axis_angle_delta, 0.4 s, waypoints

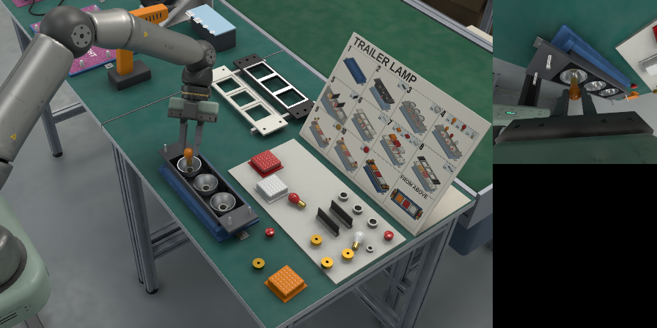R 549 60 88, -46 -44 -77, 70 -72 -1, 22. Base. Camera 33 -871 1089, 42 57 -70, 81 -59 1

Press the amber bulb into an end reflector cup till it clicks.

position: 0.0 0.1 -0.5; rotation: -0.77 -0.51 -0.38 0.5; gripper: 0.0
base: 0.0 0.0 0.0
